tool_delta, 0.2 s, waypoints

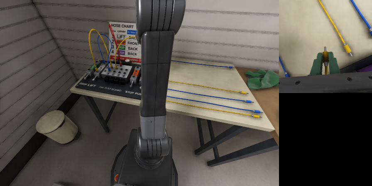R 158 407 633, 37 93 0, -61 25 -75, 13. Base. Head 13 48. Camera 506, 0 74 67, 100 0 0

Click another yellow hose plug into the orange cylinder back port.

R482513480499486513487 B500500500
